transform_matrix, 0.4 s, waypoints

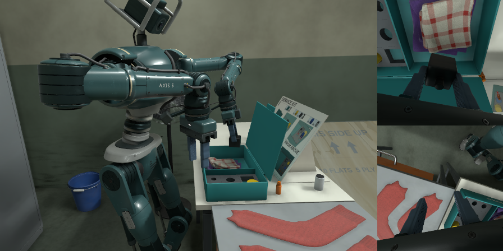R 330 -263 1024, 1 2 -100, -79 62 0, 49. L 368 117 967, 23 2 -97, -6 100 1, 46. Base. Camera 523 -866 1309, -33 90 -28, 94 33 -3
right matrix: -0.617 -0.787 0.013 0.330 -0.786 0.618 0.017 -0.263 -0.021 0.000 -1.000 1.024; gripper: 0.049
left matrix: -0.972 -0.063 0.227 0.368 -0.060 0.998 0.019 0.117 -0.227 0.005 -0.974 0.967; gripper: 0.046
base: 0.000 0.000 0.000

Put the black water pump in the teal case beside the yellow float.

right matrix: -0.618 -0.786 0.013 0.330 -0.786 0.618 0.018 -0.263 -0.022 0.001 -1.000 1.023
left matrix: -0.916 -0.332 0.224 0.409 -0.323 0.943 0.077 -0.020 -0.237 -0.001 -0.972 0.944; gripper: 0.039
